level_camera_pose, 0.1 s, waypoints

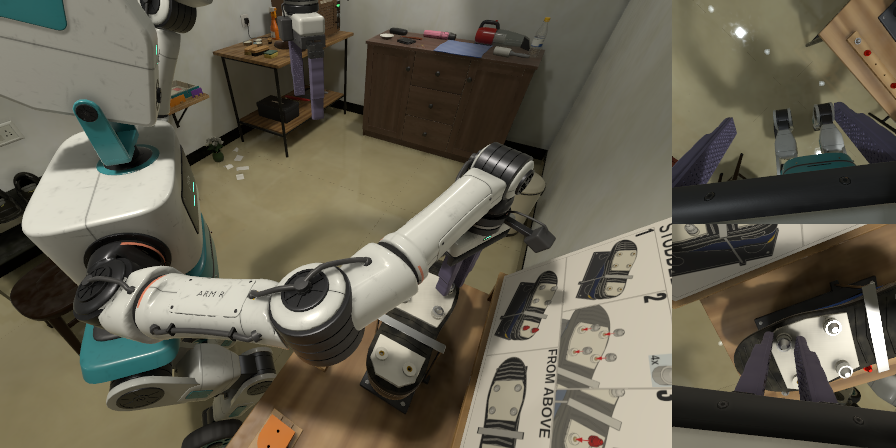R 218 490 339, 0 100 0, -87 0 -50, 28. L -64 273 677, 0 100 0, 36 0 -93, 128. Base. Camera 660, 0 70 72, 100 0 0
R555623335500600500413500450028 L484568419500600500536500407128 B500500500

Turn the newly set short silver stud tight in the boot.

R555623335500600500464500407028
